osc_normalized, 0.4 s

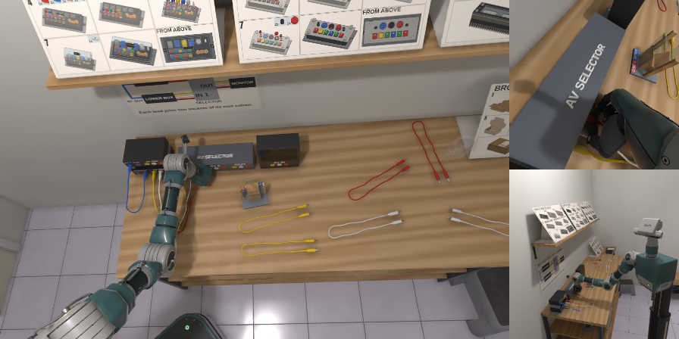R 437 -607 23, 42 19 -89, -60 -67 -43, 3, tips 16 34 106, 18 59 109, 7 45 62, -11 43 56, -22 42 51. Base. Camera -219 -510 1276, 37 -20 -91, -65 -76 -10

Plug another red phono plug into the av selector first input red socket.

[-0.018, -0.001, 0.033, 0.000, 0.000, 0.000, 0.76, 0.012, -0.020, -0.001, -0.007, 0.044, -0.001, 0.000, -0.005, 0.049, 0.001, -0.017, 0.052, 0.002, -0.010, 0.035, -0.001, 0.001, -0.001]
